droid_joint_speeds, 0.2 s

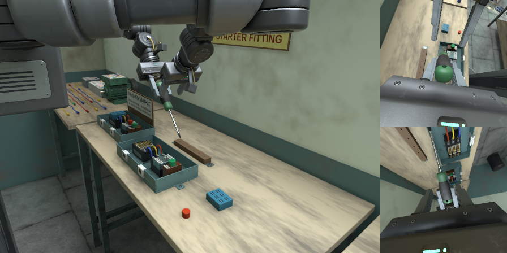R joints 94 34 -97 120 -42 3 88, 450 -27 1076, 0 67 -74, -100 0 1, 54. L joints 87 37 -93 120 -42 1 82, 450 33 1057, 0 -71 -71, -100 0 0, 34. Torso joints 808. Camera 73 -736 1272, 50 78 -36, 85 -53 2

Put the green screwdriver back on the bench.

[0.00, -0.01, 0.00, 0.00, 0.00, 0.00, 0.00, 0.51, 0.00, 0.00, 0.00, 0.00, 0.00, 0.00, 0.00, 1.00, 0.000]
